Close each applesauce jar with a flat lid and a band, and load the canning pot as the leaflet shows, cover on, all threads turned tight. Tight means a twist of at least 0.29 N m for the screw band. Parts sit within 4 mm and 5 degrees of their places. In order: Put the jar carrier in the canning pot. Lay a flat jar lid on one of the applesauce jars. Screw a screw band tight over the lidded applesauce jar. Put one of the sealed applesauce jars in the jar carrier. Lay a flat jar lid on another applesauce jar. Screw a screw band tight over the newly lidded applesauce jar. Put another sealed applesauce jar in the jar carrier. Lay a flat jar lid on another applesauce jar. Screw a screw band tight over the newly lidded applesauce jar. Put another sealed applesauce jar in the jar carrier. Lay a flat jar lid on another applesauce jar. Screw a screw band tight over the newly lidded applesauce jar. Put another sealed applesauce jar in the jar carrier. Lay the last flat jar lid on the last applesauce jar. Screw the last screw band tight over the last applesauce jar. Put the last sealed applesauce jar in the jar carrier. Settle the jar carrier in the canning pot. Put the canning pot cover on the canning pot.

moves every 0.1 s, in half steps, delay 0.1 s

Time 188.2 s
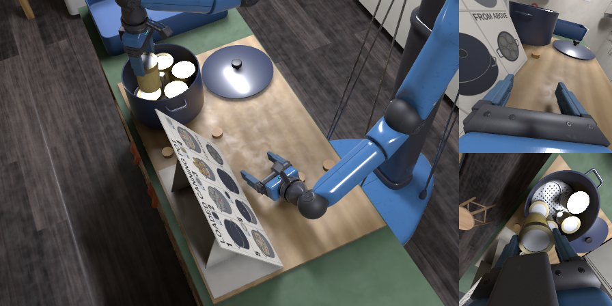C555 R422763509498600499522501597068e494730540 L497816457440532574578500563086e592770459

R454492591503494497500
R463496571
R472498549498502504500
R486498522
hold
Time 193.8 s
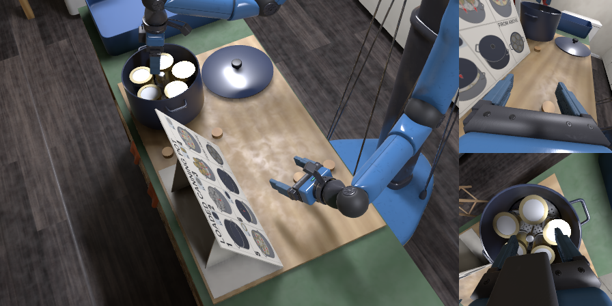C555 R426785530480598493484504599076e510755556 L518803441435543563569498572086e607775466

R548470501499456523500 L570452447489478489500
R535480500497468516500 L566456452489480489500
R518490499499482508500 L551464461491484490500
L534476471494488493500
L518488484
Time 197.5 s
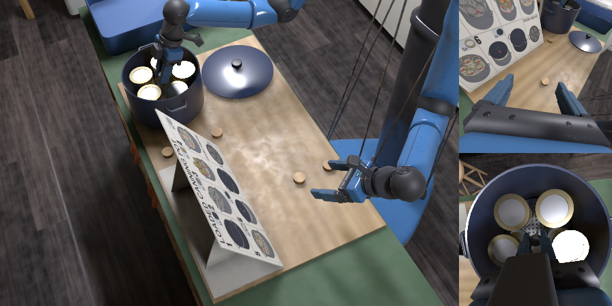C555 R428799525468593482451500587021e520763559 L539789427429556543552500585086e614776471

hold
hold
hold
R500500500500500500500
hold
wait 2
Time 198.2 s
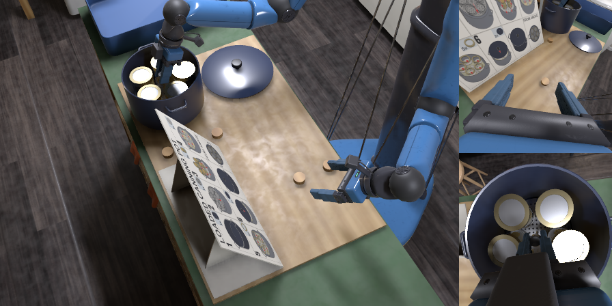C555 R428799525468593482451500587021e520763559 L539789426430557543552499585086e614776470

hold
hold
hold
hold
R500500500500500500510
R500500500500500500509
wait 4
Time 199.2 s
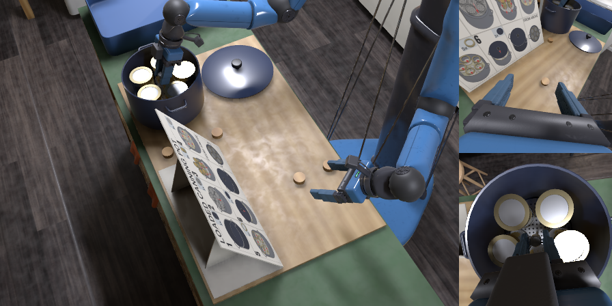C555 R427799525468593482451500587030e520763559 L539789426430557543552499585086e614776470

R502494501 L502500501
R507472503499500502500
R514450508
R518438510
R516434509
R512442507
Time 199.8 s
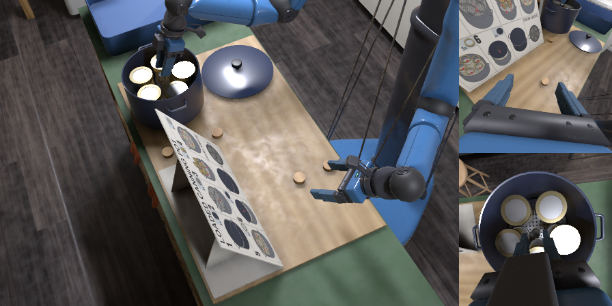C555 R430790526467593482451500587030e521763560 L539789426430557543552499585086e614776470

R508456506
R506478502
R502494501
R500500500
hold
hold
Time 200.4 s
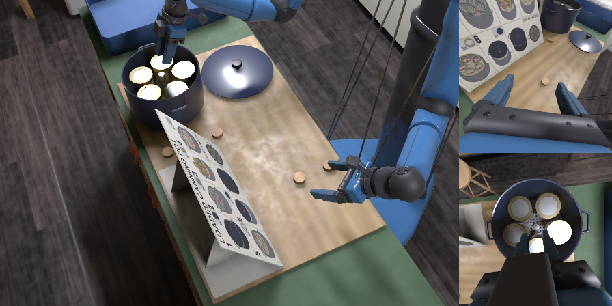C555 R432780528467593482451500587030e519762559 L539789426430557543552499585086e614776470

hold
R500500500
R498500499
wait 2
R500504500
R498520499
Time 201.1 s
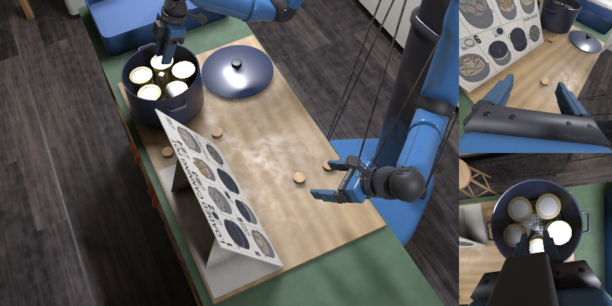C555 R432780527467593482451500587030e519762559 L539789426430557543552499585086e614776470

R496536498
R493544497
R492544494
R492544494
R490542493
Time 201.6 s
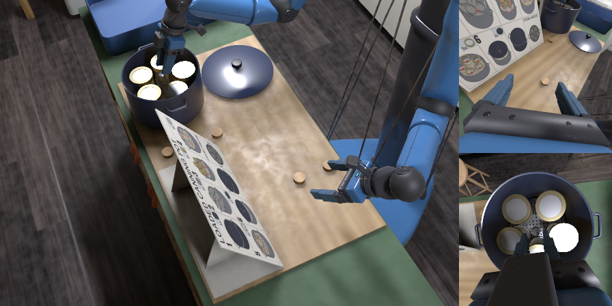C555 R430791526467593482451500587030e521763560 L539789426430557543552499585086e614776470

R487538494
R489532495
R494518498
hold
hold
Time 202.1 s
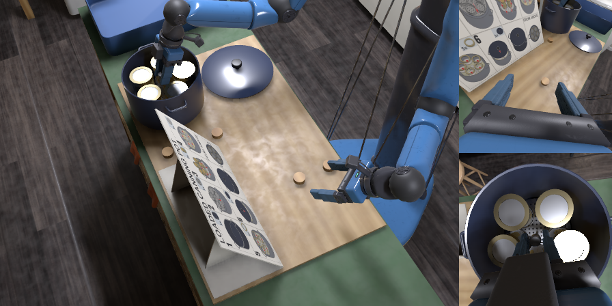C555 R427799525467593482451500587030e521763560 L539789426430557543552499585086e614776470

hold
hold
R500500500500500500470
hold
hold
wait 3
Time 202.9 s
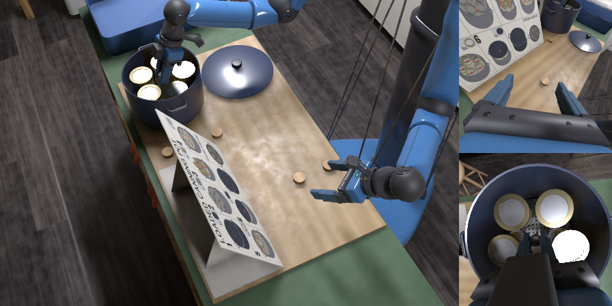C555 R428799525467593482451500587021e521763560 L539789426430557543552499585086e614776470

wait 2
R500494500
R500488500
R498488499
R496488498
R494488498
hold
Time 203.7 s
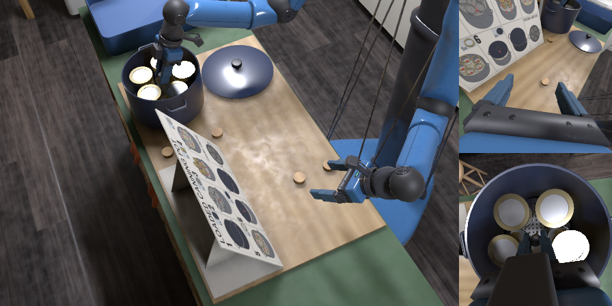C555 R427799525468593482451500587021e520763559 L539789426430557543552499585086e614776470

R494488498
hold
hold
hold
R496492498
R498498499
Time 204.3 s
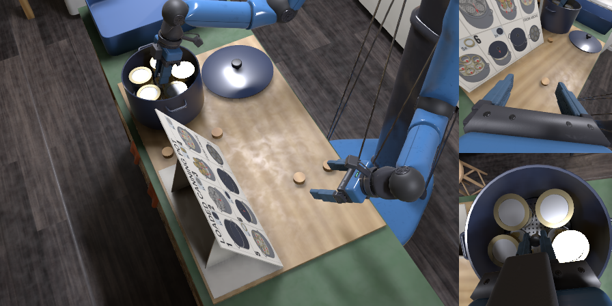C555 R427799525468593482451500587021e520763559 L539789426430557543552499585086e614776470

hold
hold
hold
R498498499500500500510
R498498499500500500509
hold
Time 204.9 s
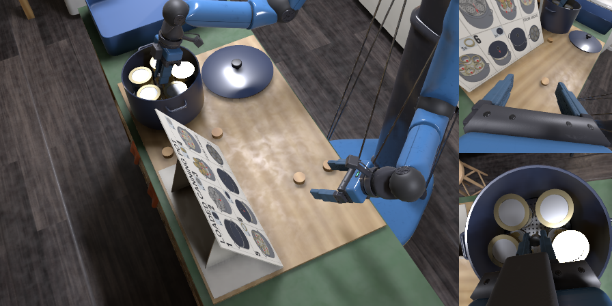C555 R427799525468593482451500587021e520763559 L539789426430557543552499585086e614776470

hold
hold
hold
hold
hold
R506484502
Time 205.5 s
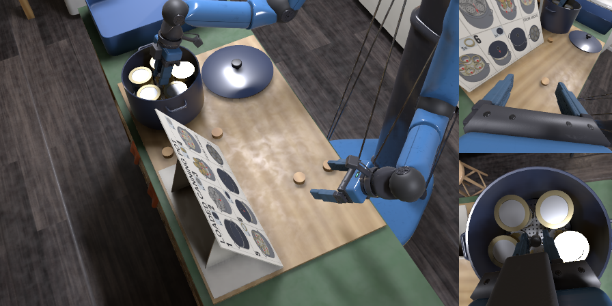C555 R427799525468593482451500587030e520763559 L539789426430557543552499585086e614776470

R515458506
R521436511
R523422512
R519424511
R516436509
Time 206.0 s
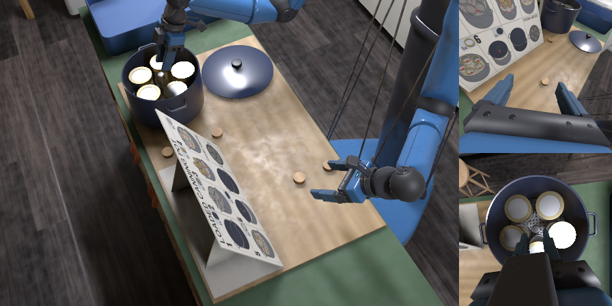C555 R431784527467593482451500587030e520763560 L539789426430557543552499585086e614776470

R510458507
R503482503
hold
hold
hold
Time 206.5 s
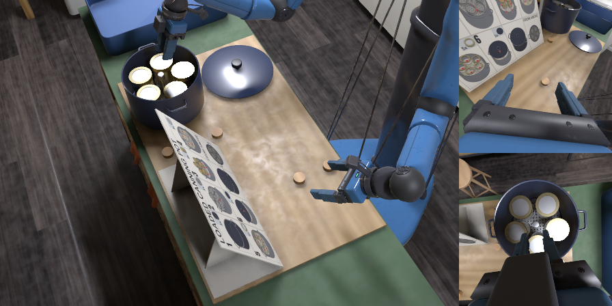C555 R433777528468593482451500587030e518762559 L539789426430557543552499585086e614776470

R532496512502502496520
R564498528501504494500
R586516539499510497500
R600536545498514504500
R606548548499514506500
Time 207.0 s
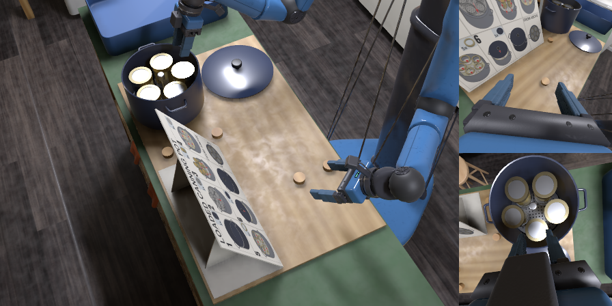C555 R447779535468593484456501590049e527767562 L539790426430557543552499585086e614776470

R604554547498514504500
R602558546498514504500
R600560547499514506500
R594562545498514506500
R586562539498514506500
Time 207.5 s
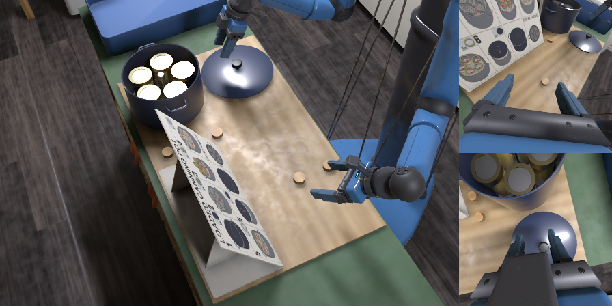C555 R476795548461591487468500595050e564777573 L539789426430557543552499585086e614776470

R564560529499512502500
R537552520
R514532508501502498500
hold
L498500499
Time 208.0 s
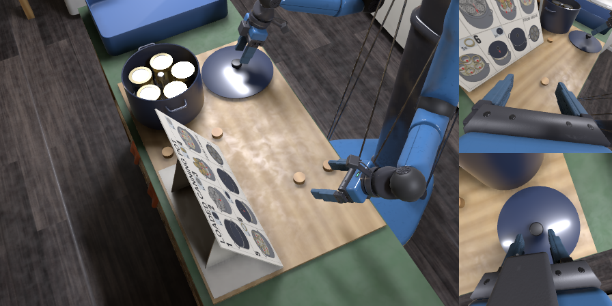C555 R488807554459591489475500597050e587774579 L539789426430557543552499585086e614776470

hold
R499502502
R491518501
R482536501
R478540499
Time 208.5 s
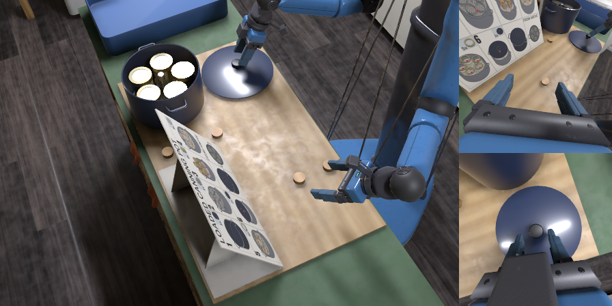C555 R486810554459591489475500597050e586774579 L539789426430557543552499585086e614776470

R484532497
R493518497
hold
hold
hold
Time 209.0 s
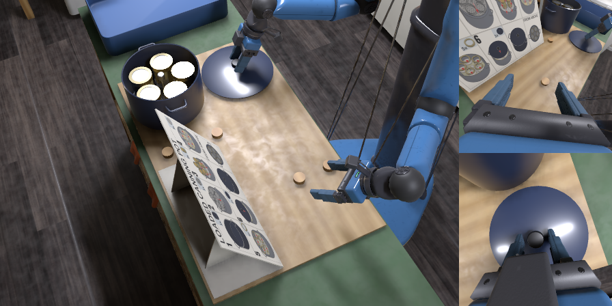C555 R483816553459591489475500597050e584775578 L539789426430557543552499585086e614776470

R500500500502502501460
R499500502500502500460
R500500500500500500460
hold
hold
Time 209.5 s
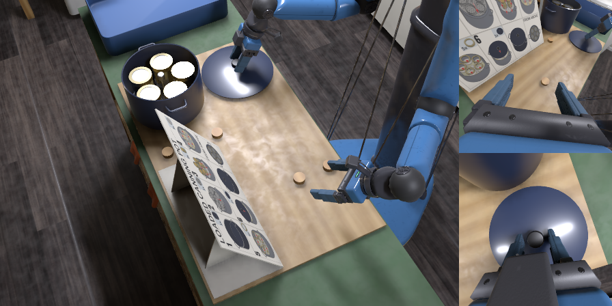C555 R483816553459591490476500597043e584775578 L539789426430557543552499585086e614776470

R502498501500500500464
R502494501
R504468500
R507436499500498500500
R512414497
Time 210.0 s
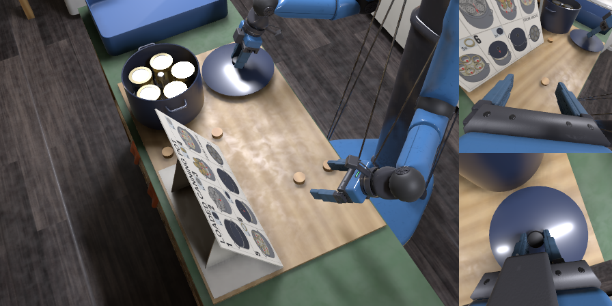C555 R484811553459591490476500597033e584775578 L539789426430557543552499585086e614776470

R514400493500498500500
R509394489499496502500
R502398486
R486414481498498504500
R471432477498498504500
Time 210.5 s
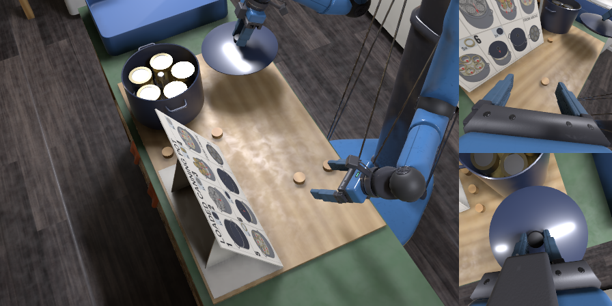C555 R486785551459590489473500596033e576776577 L539789426430557543552499585086e614776470

R455452474499498502500
R439468470500498500500
R422482464
R410492461500500500500
R406498460
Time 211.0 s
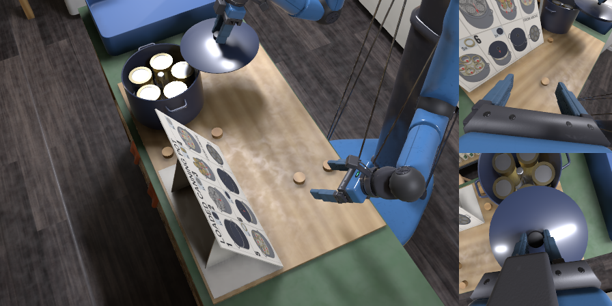C555 R469776542459590488472500596033e553776570 L539789426430557543552499586086e614776470

R406498460500502500500
R405496462
R405494463
R407494464500502500500
R410494466500504500500
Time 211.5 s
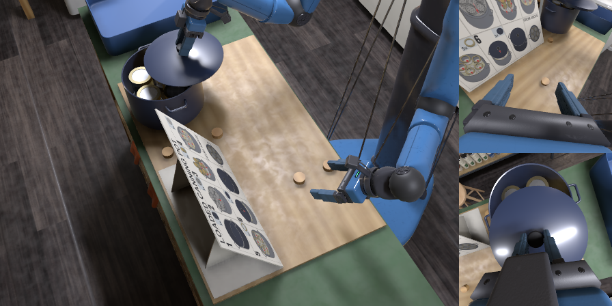C555 R443776531460591489473500596033e531769561 L539789426430557543552499586086e614776470

R423492471499504502500
R441492479498502504500
R470492489
hold
hold
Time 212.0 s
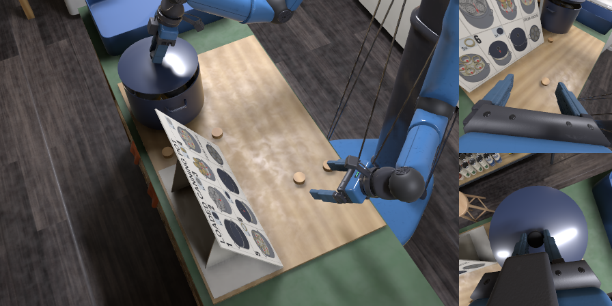C555 R427775525459591490475500597033e517760556 L538790426430557543552499586086e614776470

hold
hold
R500498500
R500502500498500504500
R500510500498500510500
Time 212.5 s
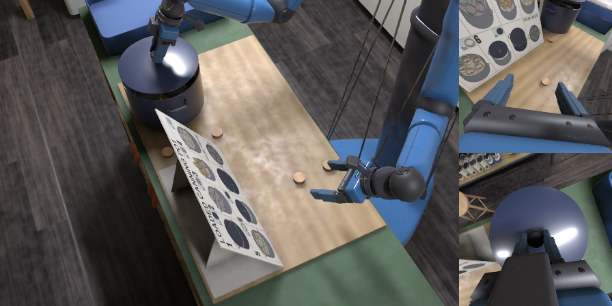C555 R427775525458590489475500597033e517760556 L539789426430557543552499585086e614776470

R500516500498500510500
R503516499497500507500
R506514501498500506500
R510506502
R508504501501500498500
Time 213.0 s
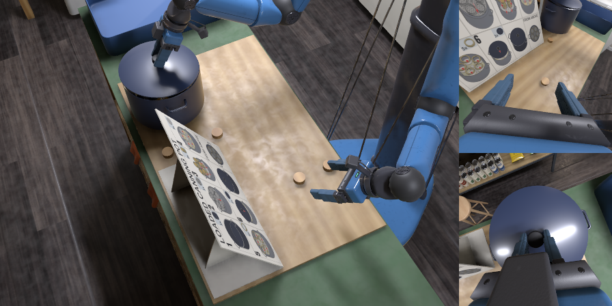C555 R428780525452587488475500597033e523764558 L539789426430557543552499585086e614776470

R502506501503500493500
R496508498502500490500
R494508498501500492500
R496508500502500494500
R497502501501500498500
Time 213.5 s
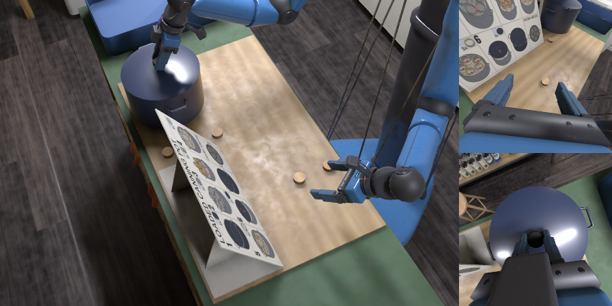C555 R427783525459590490475500597033e520763557 L539789426430557543552499585086e614776470

hold
hold
hold
R502500501498500499527
hold
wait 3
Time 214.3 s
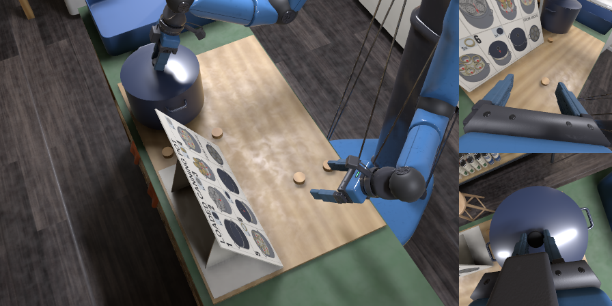C555 R427783525459591490475500597033e520762557 L539789426430557543552499585086e614776470

R500500500
hold
hold
R506486501
R518464503
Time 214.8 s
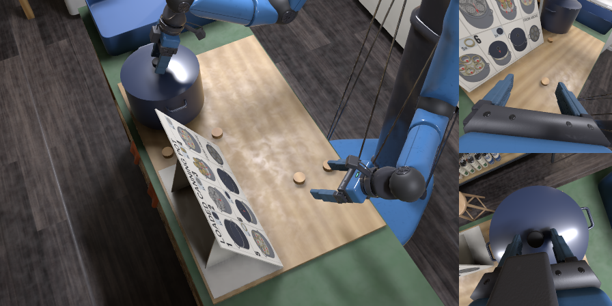C555 R427783525459591489475500597060e520762557 L539789426430557543552499585086e614776470

R534448512
R551440522501500503500
R562444527500500504500
R569456532498500506500
R564468534498500506500
